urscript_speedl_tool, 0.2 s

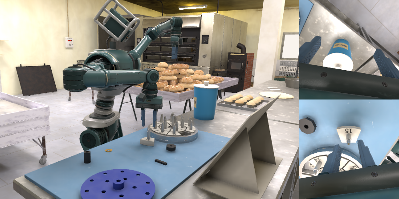R 7 330 1031, 0 100 1, -99 0 13, 35. L 158 61 1580, 0 100 0, 21 0 98, 110. Base. Camera 436, 1 21 98, 100 -3 0

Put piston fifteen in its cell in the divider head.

speedl(in_tool([-0.003, -0.004, 0.091, -0.03, 0.05, 0.00]), a=5) # right
rq_move(185) # right
speedl(in_tool([0.000, 0.000, 0.000, 0.00, 0.00, 0.00]), a=5) # left
rq_move(0) # left
set_base([0.000, 0.000, 0.00])
